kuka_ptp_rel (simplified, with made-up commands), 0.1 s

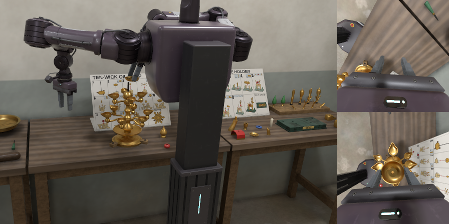R joints 105 13 -92 105 -67 10 -84, 400 115 1113, 4 35 -94, 100 0 5, 65. L joints 114 73 -129 101 -73 4 60, 432 416 973, 0 0 -100, 83 56 0, 48. Torso joints 811. Base. Camera -1130 516 1536, 87 -34 -35, -34 -94 6

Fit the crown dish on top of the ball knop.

R: PTP_REL {A1 -0.06, A2 -0.57, A3 -0.24, A4 -0.48, A5 0.29, A6 -0.58, A7 -0.13}
R: GRIP(55.1)
L: PTP_REL {A1 0.02, A2 -0.02, A3 0.02, A4 0.10, A5 -0.04, A6 -0.04, A7 0.11}
